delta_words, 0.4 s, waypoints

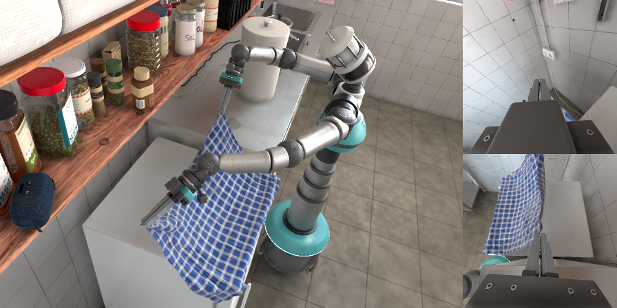R 57 798 1122, -22 77 -60, -92 3 38, 2. L -133 800 575, -66 43 -61, -59 21 78, 2. Camera 1926, 8 67 74, 99 -12 0

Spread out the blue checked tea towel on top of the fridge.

R left 27 down 45 away 8 tipaway 1 cw 3 tipleft 4 close 2 L left 5 down 44 away 19 tipaway 2 cw 1 close 2
